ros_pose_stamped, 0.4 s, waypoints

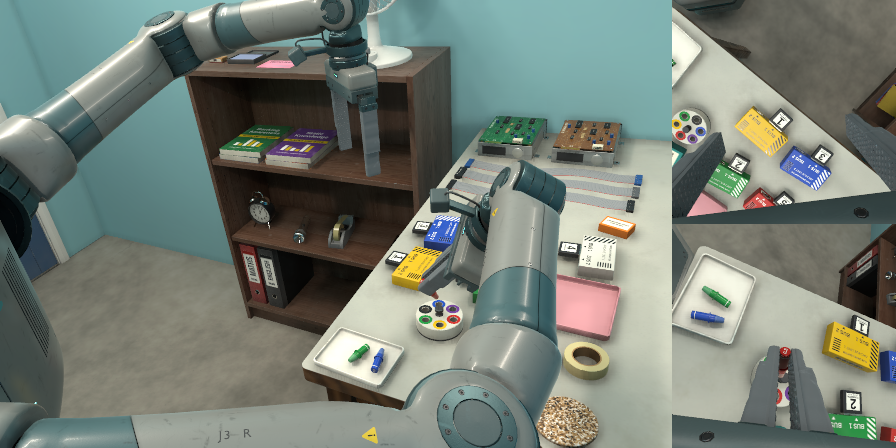R 662 69 121, -23 57 -79, 65 69 31, 11. L 650 311 254, 0 0 -100, 0 100 0, 128. Camera 351 -562 652, 23 83 -50, 94 -33 -12
right_pose: {position: {x: 0.6623, y: 0.0686, z: 0.1206}, orientation: {x: -0.306, y: -0.895, z: -0.246, w: 0.214}}
right_gripper: {position: 0.0107}
left_pose: {position: {x: 0.6497, y: 0.3114, z: 0.2542}, orientation: {x: 0.001, y: -1.000, z: 0.001, w: 0.001}}
left_gripper: {position: 0.1280}

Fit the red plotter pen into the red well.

right_pose: {position: {x: 0.7023, y: 0.0606, z: 0.1003}, orientation: {x: -0.473, y: -0.743, z: -0.281, w: 0.380}}
right_gripper: {position: 0.0002}
left_pose: {position: {x: 0.6496, y: 0.3112, z: 0.2543}, orientation: {x: 0.001, y: -1.000, z: 0.001, w: 0.001}}
